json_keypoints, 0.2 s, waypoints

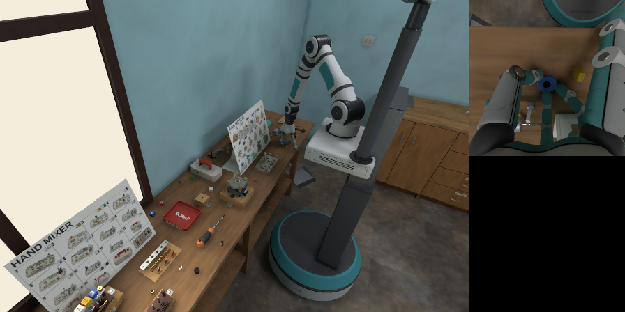R 390 -232 18, 0 0 -100, 79 61 0, 33, tips 0 -24 147, 110 -36 132, 14 20 146, -15 20 147, -106 -35 135. Base. Camera -26 1172 958, 40 -69 -60, -86 -51 2
{"arm": {"points": [390.6, -231.7, 137.8, 369.4, -247.9, 17.9, 411.2, -215.8, 17.8], "thumb": [0.0, -23.7, 146.6], "index": [109.9, -35.7, 131.9], "middle": [14.4, 20.0, 146.5], "ring": [-14.5, 20.1, 146.6], "little": [-106.0, -34.5, 135.2]}, "base": [0.0, 0.0, 0.000]}

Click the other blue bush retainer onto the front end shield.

{"arm": {"points": [390.0, -232.0, 149.1, 369.8, -247.4, 29.2, 409.5, -217.0, 29.0], "thumb": [0.0, -22.6, 146.0], "index": [109.8, -35.7, 132.1], "middle": [13.6, 19.0, 145.9], "ring": [-13.4, 19.0, 145.9], "little": [-109.9, -35.9, 131.0]}}
